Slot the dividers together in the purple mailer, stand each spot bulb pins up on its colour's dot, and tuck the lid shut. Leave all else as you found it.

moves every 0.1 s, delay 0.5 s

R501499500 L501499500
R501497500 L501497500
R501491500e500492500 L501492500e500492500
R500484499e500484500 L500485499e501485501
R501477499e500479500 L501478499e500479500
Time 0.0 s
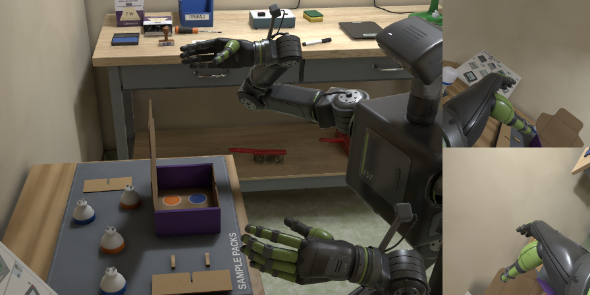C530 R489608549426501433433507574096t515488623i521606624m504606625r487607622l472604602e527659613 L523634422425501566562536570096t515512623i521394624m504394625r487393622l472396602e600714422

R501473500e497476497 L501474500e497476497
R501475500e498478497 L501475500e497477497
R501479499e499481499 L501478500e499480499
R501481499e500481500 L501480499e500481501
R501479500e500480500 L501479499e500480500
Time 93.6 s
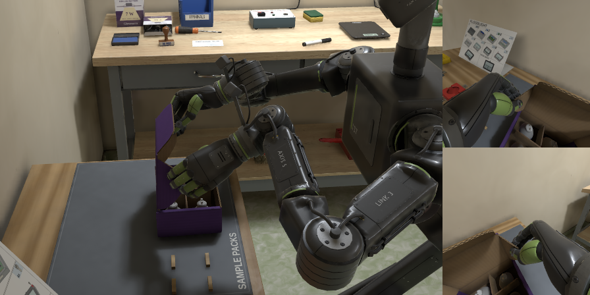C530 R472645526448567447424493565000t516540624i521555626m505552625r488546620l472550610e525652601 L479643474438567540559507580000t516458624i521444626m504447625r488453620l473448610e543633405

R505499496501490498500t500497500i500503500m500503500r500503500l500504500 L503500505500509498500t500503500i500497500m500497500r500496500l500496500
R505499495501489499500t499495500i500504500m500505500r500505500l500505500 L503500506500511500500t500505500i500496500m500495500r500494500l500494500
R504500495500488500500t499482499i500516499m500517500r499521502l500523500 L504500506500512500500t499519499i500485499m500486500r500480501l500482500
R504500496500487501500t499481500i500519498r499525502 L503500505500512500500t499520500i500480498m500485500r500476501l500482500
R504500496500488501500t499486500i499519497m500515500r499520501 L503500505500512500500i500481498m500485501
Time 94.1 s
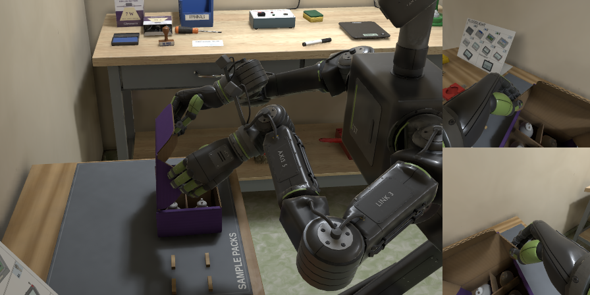C530 R473645526451567445422494562000t517540624i521556626m505552625r489546620l472550610e525652601 L480643475439568542561506579000t516459624i521443626m504446625r488453620l473448610e543633405

R503500497500488500500i499512497m500508500r500510500l501509499 L503500504500513500500i500488498r500490501l500490499
R503499498500487500500i500505498m500505500 L503500503500513501500m501495500
R503499499500486501500i500501499l500503500 L502500503500514501500i500499500
R503500499500486501500i501497501m500501501 L502499503500514500500i500502501r500499500l500499500e513496489
R502500499500485500500i501495502r500501500e509495514 L502499502500514500500i501505501
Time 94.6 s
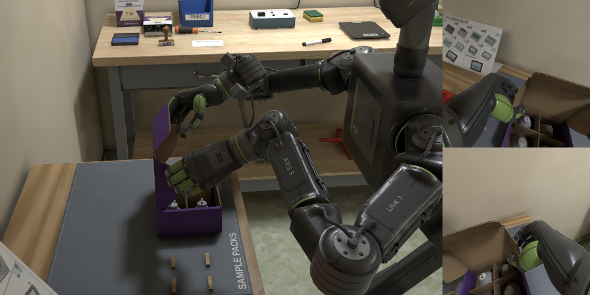C530 R476645524463568437411494545035t516522624i521576625m505568625r488569622l472571610e528652607 L481643478449568552575506566035t515477624i521423625m504431625r488431621l473430610e548634400

R502500500500484500500i501492502m499500500 L502500501500515500500i501507501m500501500
R501500502500484500500i501491501 L502501499500517500500i502509501
R501500502500484500500i502491501m500499500 L501500497500517500500i502509501
R499500503500483500500i502493501 L500500496500517500500i501508501
R496499507499483500500i502494500 L498500492501516500500i501507500
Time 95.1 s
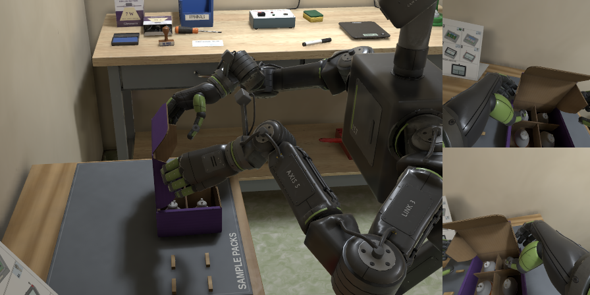C530 R477645523479568430403493523047t515519624i520585623m504576625r488575622l472577609e533651614 L483643479463568563589507546048t515481624i520414624m504424625r488425622l472422609e555633394

R493499512497484500500i501496500 L496500487503516500500i501504500
R488499517496483500500 L492500481504517500500
R483499519496481499500 L488501478504519500500
R476498517498480499500i500501500 L481500477503520500500i500499500
R472497513500481500500i499503500 L476498480501519500500
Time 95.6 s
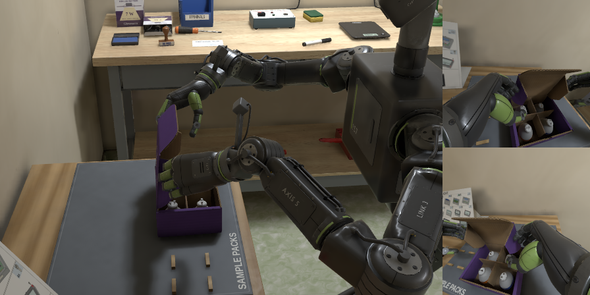C530 R477645524501568427400494493041t515519624i521574625m504575626r488576622l472577609e537648620 L484644478483568571598507517042t515481624i521424625m504425625r488424622l473422609e563632389

R474497506501485501500 L477497488499516501500i499499500
R479497501502490502500 L481497495497511501500i499499500
R490497499503495502500i500501500 L490497499497505501500
L498497500
R502499501
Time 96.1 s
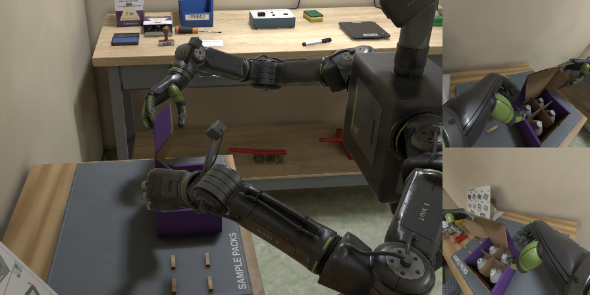C530 R468645533527563428408494460040t515519624i522572625m504575626r488576622l472577609e536648619 L477643467508563577599506484041t515481624i522426625m504425625r488424622l473422609e563633389

hold
hold
hold
L500500500
R501499500
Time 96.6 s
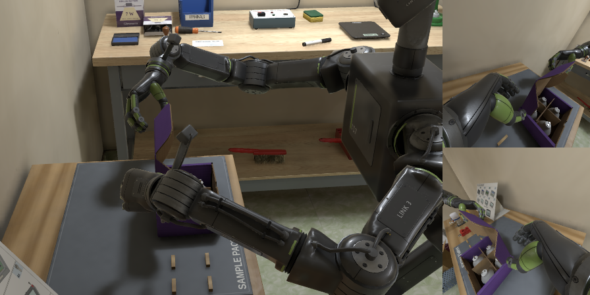C530 R461644534535566433415494448041t515519624i521575625m504575626r488576622l472577609e527645609 L470643465518566573595506471041t515481624i521425625m504425625r488424622l473422609e553635396

hold
hold
R500500489500498499500 L497499511500502499500
R500500478501497497500 L494499520499503497500
R503500477 L498499522499503497500
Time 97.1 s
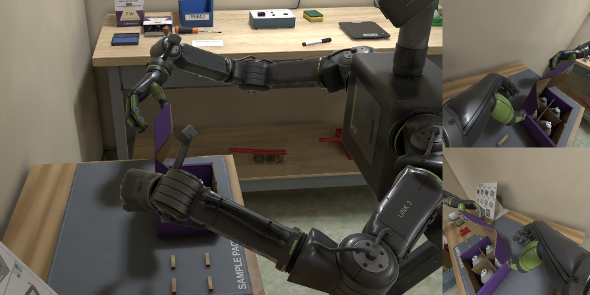C530 R461644534535566433414494449041t515519624i521575625m504575626r488576622l472577609e527645609 L470643464518566573595506471041t515481624i521425625m504425625r488424622l473422609e553635396

R507500483501499499500 L504499518
R512499485 L508498518
R513499485 L509498518
R512500485499500502500 L508500517500500502500
R512501487499500504500 L508501515500500504500
R513503493499501507500 L512503510500499507500e509501492
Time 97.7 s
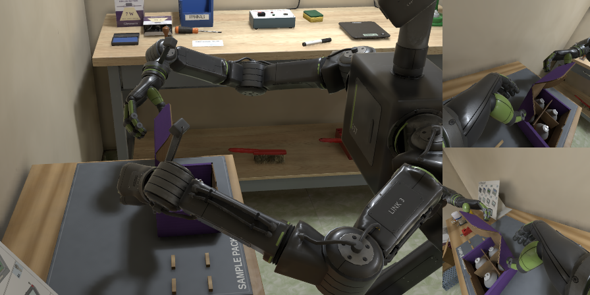C530 R461645527539565435416497446041t515519624i521575625m504575626r488576622l472577609e524645604 L468643471523566572595503468041t515481624i521425625m504425625r488424622l473422609e549634400

R516504498499502510500e512508515 L516504505499498510500
R518505501498501511500e515510517 L517505503499499512500
R517506502498500511500e515510516 L517506503499500512500
R515508502498500512500 L516508502499500512500t502500500
R514509502499499512500t502500501 L515509502498501512500
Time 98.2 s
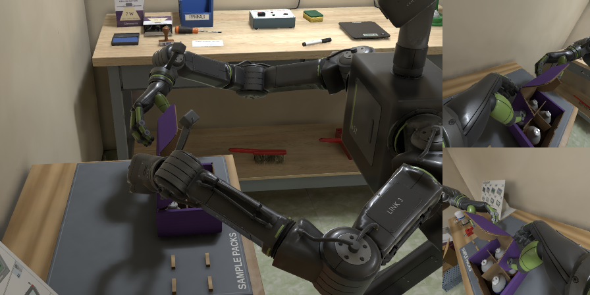C530 R467645519537566435416494446041t514519624i521575625m504575626r488576622l472577609e525647604 L472643479521567572594505467042t514482624i521425625m504425625r488424622l473422609e549635400

R513510502500496512500 L513509501497504512500
R511510502501493513500 L511510501496507512500t502500501
R509510503502491513500 L509511500494509511500i500502500
R507510503503490512500 L508510499493511510500t501495500r500505500l500505500
R505508503504490510500 L506508499493511509500t500492499i500504500m500501500
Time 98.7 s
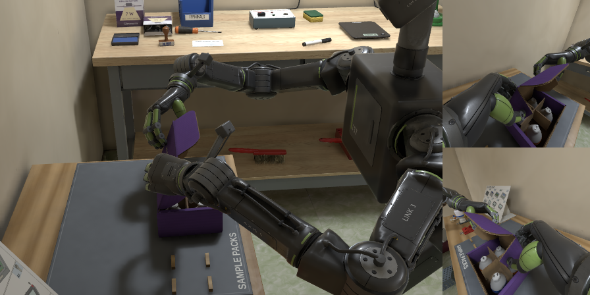C530 R474649519522571433419476447042t514519624i521575625m504575626r488576622l472577609e532652613 L479647481505571571592525469042t514481624i521424625m504425625r488424622l473422609e558637393

R504506502504491508500t501501499 L505507499494509507500
R503503502503495505500t500501499 L503505498497505504500t500494499i500506500m500503500r500503500l500503500
R502501501 Lt500505500i500502500m499500500r500495500l500496500
Rt499500500 Ll500495500
L501500500499500499500m500499500
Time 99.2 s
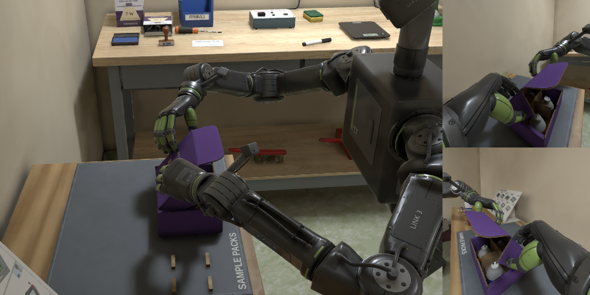C530 R479655521513577437434460437043t516517625i521576625m504575626r488576622l472577609e537657615 L484653481498577564579540454043t515482625i521423625m504425625r488425622l472423609e562641392

hold
Li499503499
hold
hold
Ri499499500 Li499503500
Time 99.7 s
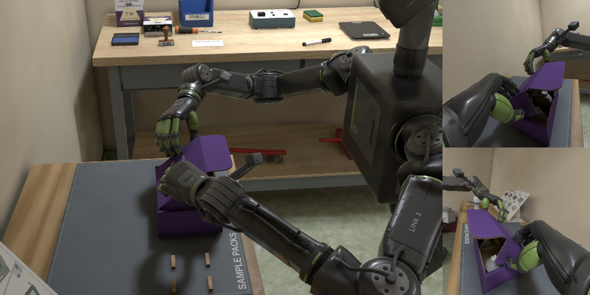C530 R480657522512580441443458430042t516519624i521575625m504575626r488576622l472577609e537657615 L485655480497580560572543446039t515478624i521424626m504426625r488426622l472424609e562643392

R502498500 Li500504500
hold
Ri500499500
hold
R501499500
R499495503t500496500i501504500m500504500r500504500l500505500
R496487509499502499500i501505500
R495474509500507496500 Li500504499
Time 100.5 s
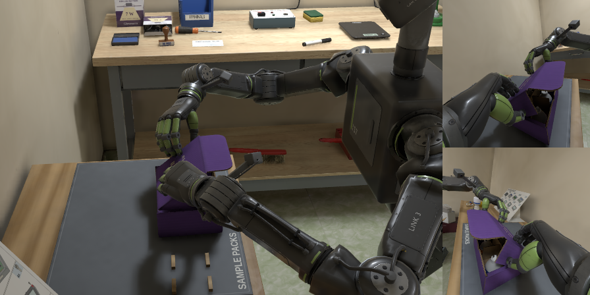C530 R480657522512580441443458430042t515519624i520575625m504575626r488576622l472577609e537657615 L485655480498580560572542445041t515481624i521424625m504425625r488424622l472423609e562642392

R498461502501515491500
R507456488504519487500t500499500 Li500505500
R516463475509520484500
R523474463511521482500
R527488455510520481500
R527501455508517482500
R523511463505513485500
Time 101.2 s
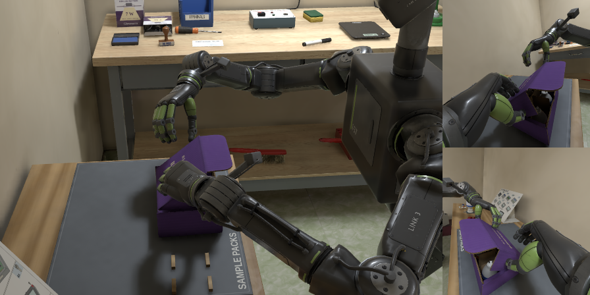C530 R478647524511579440432462437050t515515624i521580625m504579626r488579622l472582609e535651617 L485655480498580560572542445041t515481624i521425625m504425625r488424622l472423609e562642392

R516516476503509489500 L498498498500500499500t500512500i499491500m500488500r500488500l500489500
R509517489502504491500 L491497495500501497500t500517500i499484499m500484500r500485500l500484499
R503512497501501493500 L481500492500501493500i499482499r500486500
R501506500500500496500 L473508493500502488500i500489499
L472515495501503485500i500498500
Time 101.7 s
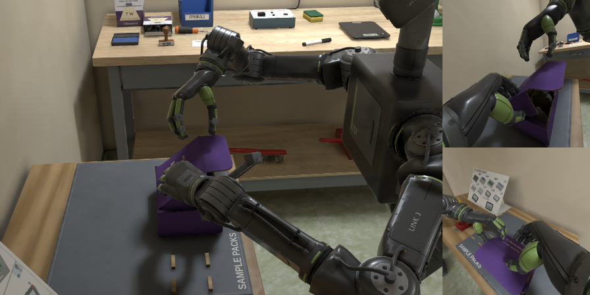C530 R490637505518585450407497463050t515515624i521580625m504579626r488579622l472582609e521635603 L485655480498580560572542446041t515481624i521425626m504425625r488424622l472423609e562642392

L474518496501503483500
Rr499500500 L479520497500503483500
L484522499500503484500i501501500
L490522501500502486500e480500523
L496519503500501489500e486500517
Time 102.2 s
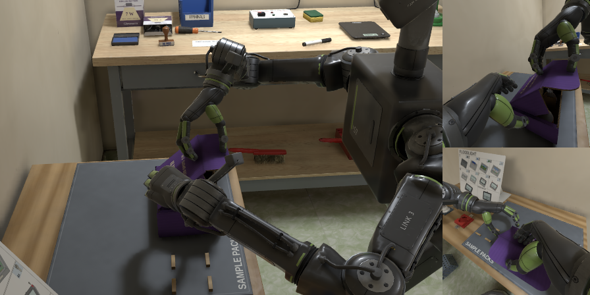C530 R494643498526583451405512471050t515515624i521580625m504579626r488580622l472582609e518636596 L478656477508580560575535444074t515497624i520407625m504410625r488408622l472407608e555643397

Rr499500499 L501513504500501493500
L507509505
L510505506500500499500
Rr500499500 L510504506
L508503504
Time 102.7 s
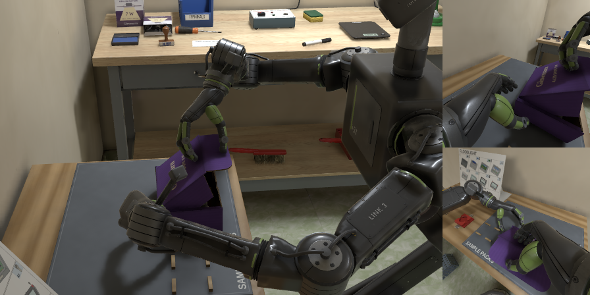C530 R494644498526583451405512470050t515514624i521580625m504579626r488580622l472582609e518636596 L468668476535572560579512440074t515498624i521409625m504409625r488408622l472407608e541645410

L505500502
hold
Rr501499501
Rr501499501
hold
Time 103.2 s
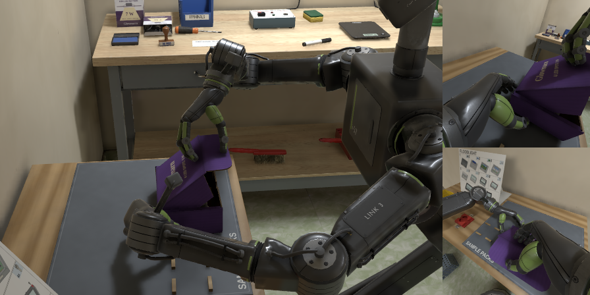C530 R494644498526583451405512470050t515514624i521580625m504579626r487581621l472582609e518636596 L471673478541569560579506439074t515498624i521409625m504409625r488408622l472407608e542647411

hold
Rr500499500
Li500501501
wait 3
R502501501499500507500 L502499501i500502500
R504503502498501513500r500499499
R505505503498501517500
R505508502498500519500t499500500r500501500
R504511501497500520500
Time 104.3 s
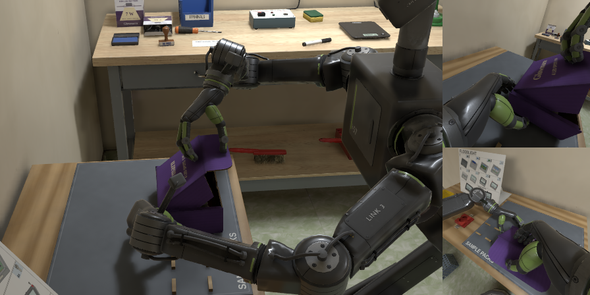C530 R494644498526583451405512470050t515514624i521580625m504579626r488580622l472582609e518636596 L472673478541569560579506439074t515498624i521408626m504409625r488408622l472407608e542647411

R502512500497500519500t498500500 L501499501
R499514500498500518500t497501500 Li500502500
R496516500498500516500e511518508
R492516500498500511500t497503500
R489513500499500505500 Li501502500
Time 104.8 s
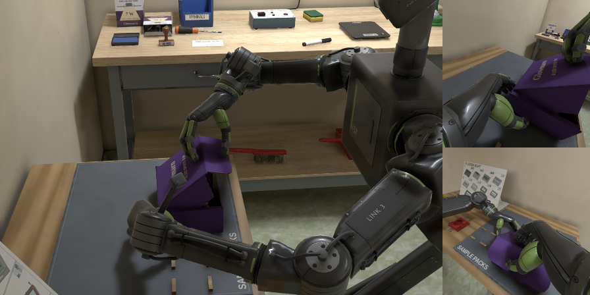C530 R495646499506586449405489471051t517514624i521580625m504579626r488579621l472582609e521640600 L472673478541569560579506439074t515498624i521409626m504409625r488408622l472407608e542647411

R492508500500500502500
Rt496504499
hold
Rt496504499
R499501501
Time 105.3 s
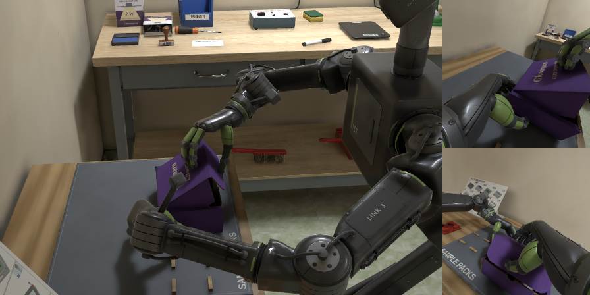C530 R493653498481581445413461472053t516512625i521580625m504579626r488580622l472582609e526649604 L472673479541569560579506439074t515498624i520409625m504409625r488408622l472407608e542647411

R499504501t496504500
R499508501
R501511501500500504500t496503500
R502510501499500507500
R502506501
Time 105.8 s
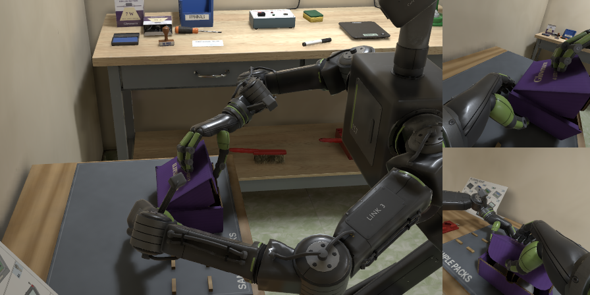C530 R491655498480581445413459471051t516513624i521580625m504579626r488580622l472582609e526651605 L472673478541569560579506439074t515498624i521409625m504409625r488408622l472407608e542647411

Rt497502500
hold
R499501501
R500501501500501501500t498501500
R502500501500501505500m500500499
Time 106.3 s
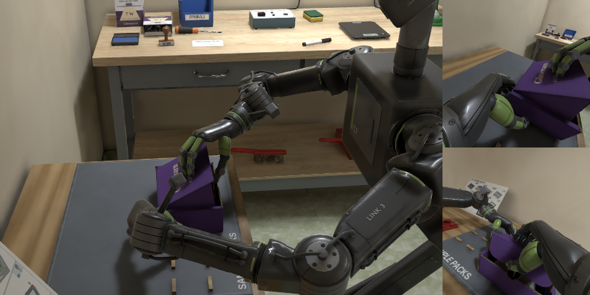C530 R491659498476579444416455471050t515515624i521580625m504579626r488580622l472582609e529654605 L472673479541569560579506439074t515498624i521409625m504409625r488408622l472407608e542647411

R504499502500500507500
R502500502500500501500
R499502501501500494500t498501500
R498501500501500494500m500500501
Rt499501500
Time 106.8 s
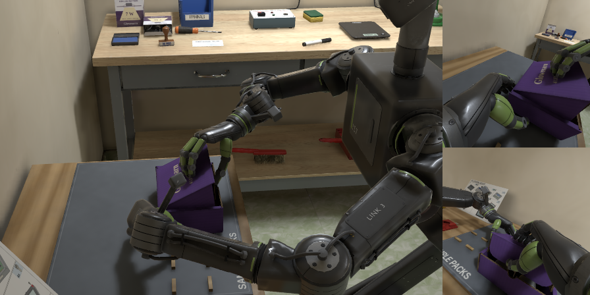C530 R492659498474578444417452472050t514515624i521580625m504580626r488580622l472582609e529655605 L472673479541569560579506439074t515498624i521409625m504409625r488408622l472407608e542647411

hold
Rm500499500r499499500
Rt499502499
Rm500498500
R499501501500500502500
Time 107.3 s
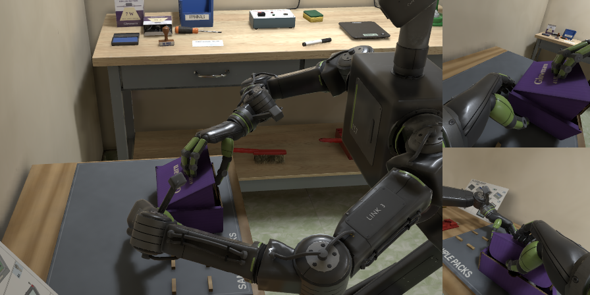C530 R493659498475579444416454472051t514514625i521580625m504580625r488581622l472582609e529655606 L472673478541569560579506439074t515498624i521409625m504409625r488408622l472407608e542647411

R499501501500500503500t499503500
R499501501500501499500r500499500
R498501500501501494500t499504500e494491499
R498501500501500494500
Rr500499500
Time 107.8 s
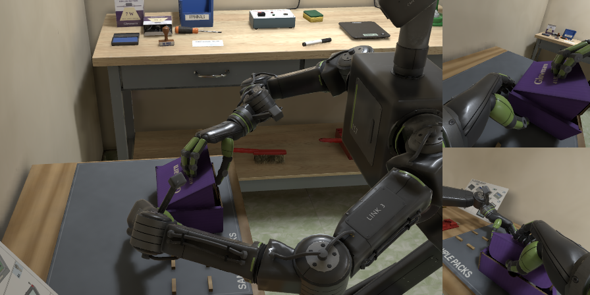C530 R492659498475579444416453472052t515513624i521580625m504580625r487580622l472582609e529655606 L472673479541569560579506439074t515498624i521409625m504409625r488408622l472407608e542647411

hold
Rt500505500
Rt500506500
R499502501500500501500m499498499r500498500
R498502501 Li501502500
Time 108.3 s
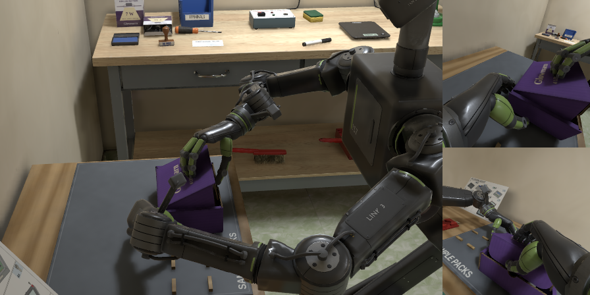C530 R492659498478580445415456471053t515512624i521580625m504580626r487580622l472582609e528654605 L472673479541569560579506439074t515498624i521409625m504409625r488408622l472407608e542647411

R497501500500501497500t499506500
R497501500501501493500r500499500 Li501502501
Rt500507499
hold
Rm500498501 Li501503500
Rt500507499
hold
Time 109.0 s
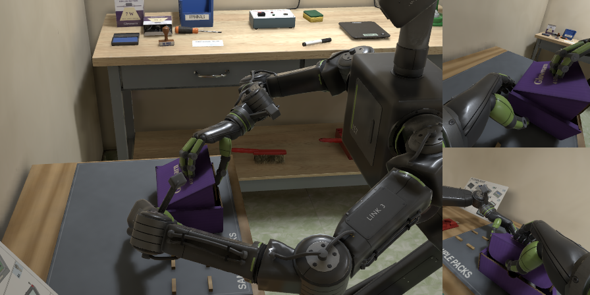C530 R492659498478580445414457472052t515513625i521580625m504579625r488580621l472582609e528654606 L472673479541569560579506439074t515498624i521409625m504409625r488408622l472407608e542647411

R500503501t500507499
R500505501500500498500
R500506500t500507500
R500506500
R500506500
Rm500497500r499498500
hold
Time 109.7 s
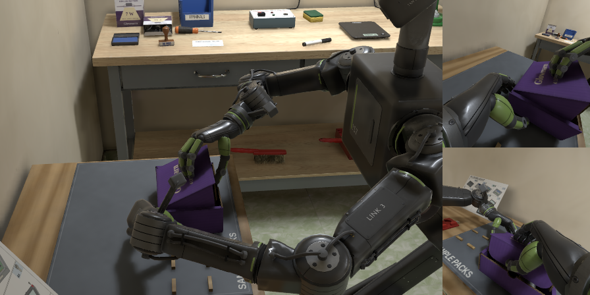C530 R491659498480581445413459472051t515514624i521580625m504580625r488580621l472582609e528653605 L472673478541569560579506439074t515498624i521409625m504409625r488408622l472407608e542647411

Li500502500
R500503501t500501500i500506500m500504500r499504501l500505500
R500503501501500497500t500495500i500511500m500511500r499510501l501507500
R501502502501500495500t499493500m500512500r499512500
R502500501501500494500t498492500r500510499l501503499
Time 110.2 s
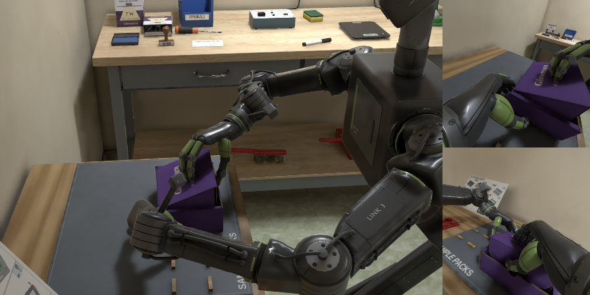C530 R492660498480581445413460471051t515514625i521580625m504580625r488580621l472582609e528653605 L472673479541569560579506439074t515498624i521409625m504409625r488408622l472407608e542647411

R503499501501500493500t499494500m500502500r501503499l500503499
R504498501501500493500r501499500
R504498502501500492500
R504500502501500492500r500497500
R504502501501500493500m500498500r500496500
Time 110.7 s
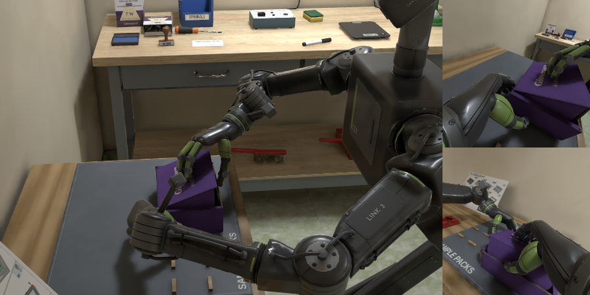C530 R492661499484582446411464471067t515508625i521590626m504590626r487591622l473589609e528653606 L472673479541569560579506439074t515498624i521409625m504409625r488408622l472407608e542647411

R504504501501500494500m500497500r500494500
R504507501501500494500m499496500
R504508501501500495500r499492501 Li500499500
R503508501500500496500r499492501
R503508500r499491501
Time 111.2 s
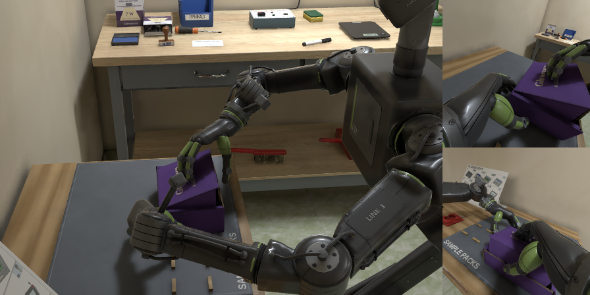C530 R494661499495585447407476471074t515503625i521591625m504593626r488595621l473592608e526650605 L472673479541569560579506439073t515498624i521410625m504409625r488408622l472407608e542647411

R502508500m500501500r499491501
R502506500
R502506500r499492500
Rr498492500
hold
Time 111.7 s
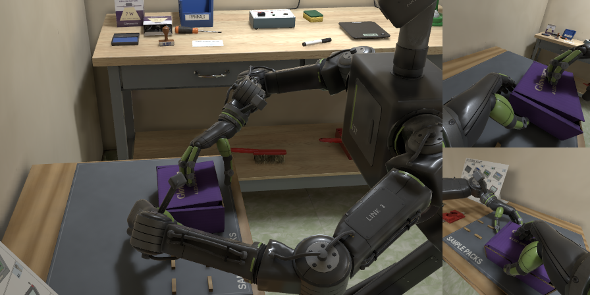C530 R495664499501585447406483470072t515503625i521591625m503589626r488593621l473592608e526650605 L472673479541569560579506439074t515498624i521409625m504409625r488408622l472407608e542647411

hold
R504495501 L496495494
R504485504t500493500i500507500m501507500r498499501l499506497 L491490488t500505500i500495500m500495500r500495500l500496498
R500477513t500485499i500515499m501516500r499516501l499511495 L486484486500497501500t500514499i500487500m500484500r500486500l500490495
R494475526498500499500t500486498r500519500 L484479486499494502500l500490495
R489476541497500499500r501515499l500509495 L485471485498488505500i500492499r500491499l500493496
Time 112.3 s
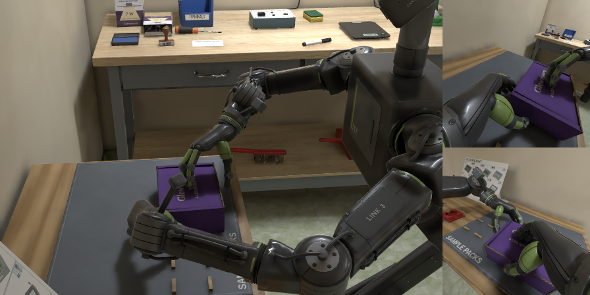C530 R494665499501585447406482470072t515503625i521591625m503590626r488591621l473592608e527651605 L472673479541569560579506439074t515498624i521409625m504409625r488408622l472407608e542647411

R486476551496500498500e527480542 L491464484497484508500i500497499
R485475554497499498500l500502499e530478540 L513462484497486508500t500501500e528483464
R484475554498497498500r501501500 L535464486498491505500e537481460
R484476551500497497500 L547468486499495501500e539483464
R486479545500497497500 L548471487499498497500
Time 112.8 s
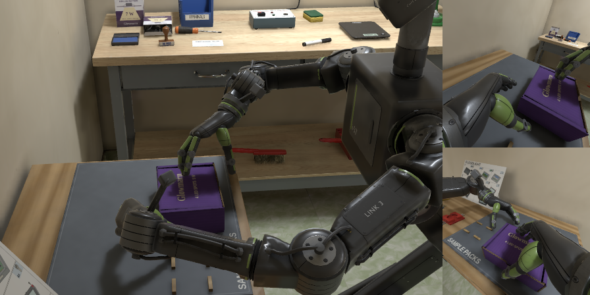C530 R494657505502585447406484471096t515491624i522604625m504604626r486601623l472600604e528646610 L466667473538569561581507442096t515510623i521397625m504396625r488396622l472398604e540644412

R489484535 L542472487500500495500
R493490524 L535474488501500495500
R497494512500499500500 L527478489500500496500
L518484492500500497500
R501499500 L509491496
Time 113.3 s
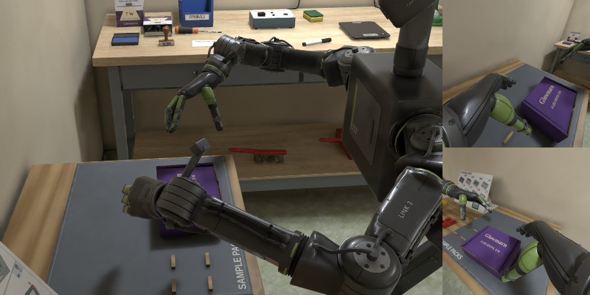C530 R485644533507582443406486469096t515488623i522606624m504606626r487607622l472604602e542636629 L475649465517575564591513460096t515512623i521394624m504393625r488393621l472396602e556634394

hold
hold
hold
hold
R501499500
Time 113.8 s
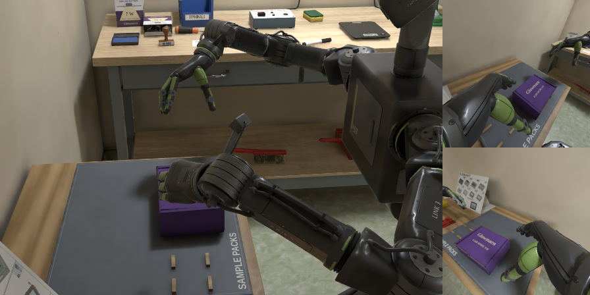C530 R482639544510582443407487466096t515488623i522606624m504606626r488607622l472604602e546634632 L492638459521574564592507462096t515512623i521394624m504393625r488393621l472396602e569629386

hold
hold
hold
hold
hold
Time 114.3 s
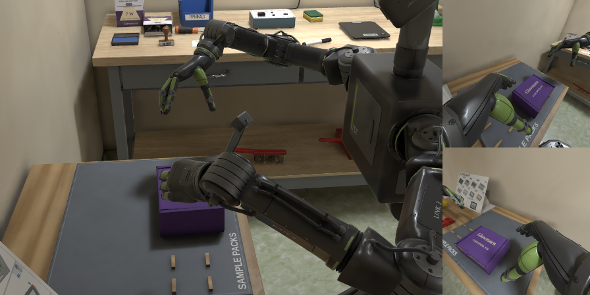C530 R482639544510582443407488466096t515488623i522606624m504606626r488607622l472604602e546634632 L493637458522574564592506461096t515512623i521394624m504393625r488393621l472396602e569629386

hold
hold
hold
hold
hold
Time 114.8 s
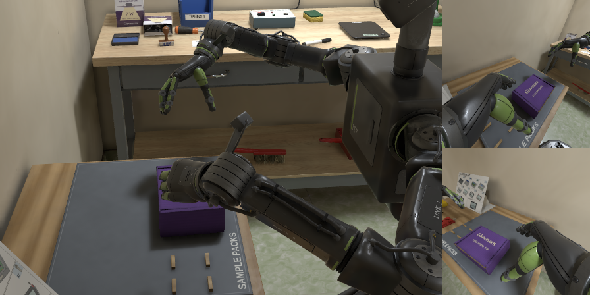C530 R482639544510582443407488466096t515488623i522606624m504606626r488607622l472604602e546634632 L493637458522574564592506461096t515512623i521394624m504393625r488393621l472396602e569629386

hold
hold
hold
hold
hold
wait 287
done
